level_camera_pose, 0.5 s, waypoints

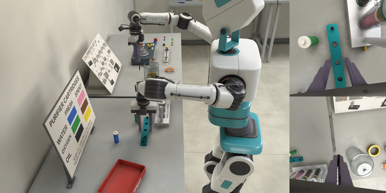R -87 741 1525, 0 100 0, 35 0 94, 4. L -55 974 1165, 0 100 0, 100 0 -10, 46. Base. Camera 995, -3 55 83, 100 6 0
R478685631500600500535500594004 L486743541500600500600500490046 B500500500

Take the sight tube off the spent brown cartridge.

R478685631500600500535500594000 L493713551502598519599500489063
